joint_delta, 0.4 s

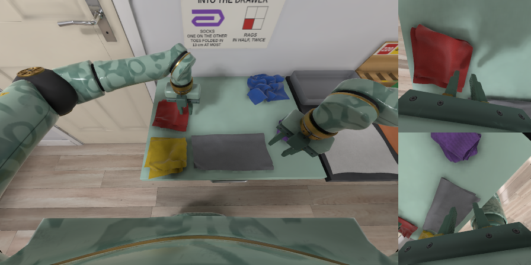R joints 111 70 -119 138 -123 77 -88, 356 -243 853, 4 16 -99, -70 -70 -15, 38. L joints 85 16 -89 81 -135 101 28, 531 51 804, 0 -1 -100, -10 -100 1, 25. Torso joints 254. Base. Head 0 60. Camera 168 0 1271, 50 0 -87, 0 -100 0

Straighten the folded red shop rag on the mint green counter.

L500495494494497501501500 B500500500 E500500
